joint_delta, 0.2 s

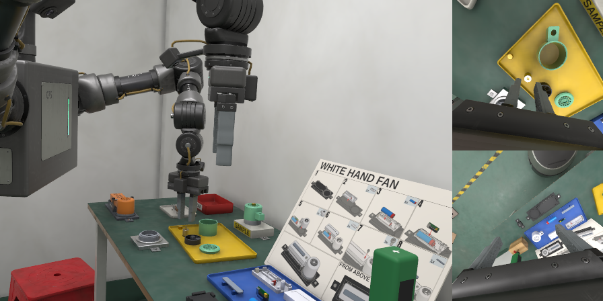R joints -34 141 42 97 -79 39 134, 496 -394 331, 0 0 -100, 0 100 0, 110. L joints 109 19 -123 119 -58 3 59, 443 158 64, 0 1 -100, 80 -60 0, 28. Torso joints 685. Camera 454 -1014 414, 8 99 -13, 100 -7 6

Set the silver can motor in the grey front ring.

L477492482488515475473500
